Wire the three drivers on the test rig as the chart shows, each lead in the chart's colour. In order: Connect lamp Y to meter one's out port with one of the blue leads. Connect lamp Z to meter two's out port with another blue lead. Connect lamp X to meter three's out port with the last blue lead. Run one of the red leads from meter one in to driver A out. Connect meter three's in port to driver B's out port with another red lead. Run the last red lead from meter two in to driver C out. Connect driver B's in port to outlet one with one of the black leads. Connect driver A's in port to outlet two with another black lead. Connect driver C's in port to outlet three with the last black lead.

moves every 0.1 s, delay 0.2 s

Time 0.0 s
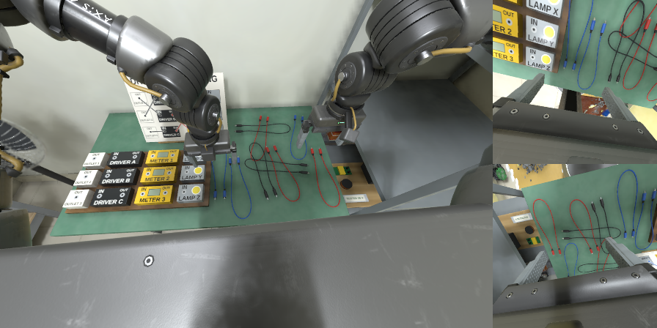C561 R555602319500600500400500490110e615524318 L477616311500600500600500510110e427510315

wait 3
R500497500 L500497500
R500490500e500490500 L500490500e500490500
R500481499e500481500 L500481499e500481500
R500475499e500476500 L500475499e500476500
R500476499e500477500 L500476499e500477500
R500479500e500478500 L500479500e501478501
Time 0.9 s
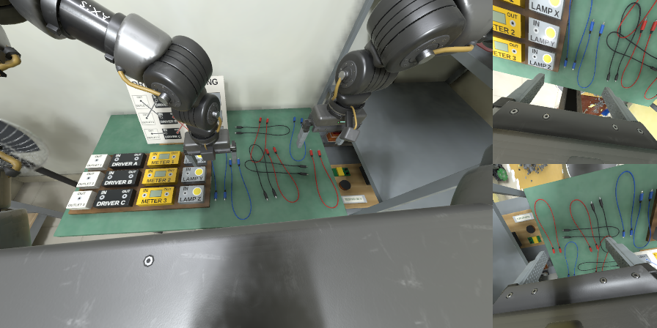C561 R555601319500600500400500491110e615524318 L477615311500600500600500510110e427511314

R500487500e500486501 L500487500e501486501
hold
hold
hold
hold
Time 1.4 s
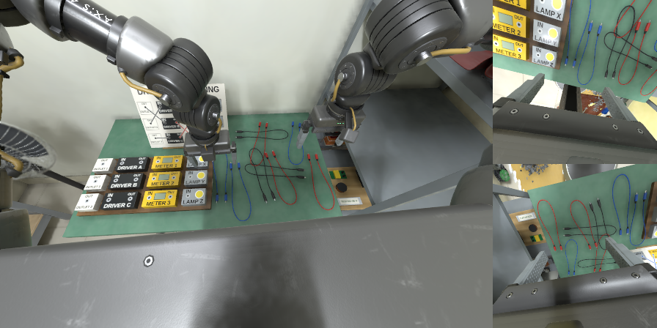C561 R555602319500600500400500491110e615524319 L477616311500600500600500510110e427510315

hold
hold
B498500502
B489500511
B475499525
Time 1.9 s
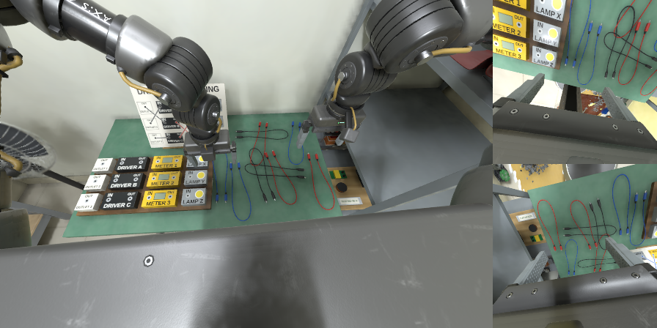C561 R555601319500600500400500491110e615524319 L477615311500600500600500510110e427510315

B465499536
R498497491 B464499535
B476499523
hold
B498500501
